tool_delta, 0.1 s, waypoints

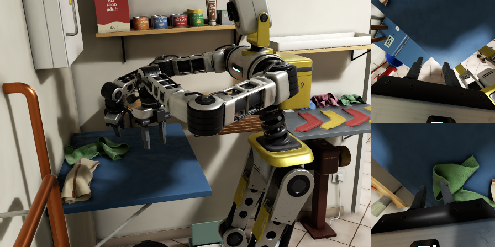R -290 490 1436, -2 88 47, -30 45 -84, 35. L -117 421 1097, 0 100 0, 76 0 66, 50. Base. Camera 588, -2 31 95, 100 5 0

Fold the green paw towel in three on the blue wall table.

R503508507509491478499 L500501500500500500500 B500500500
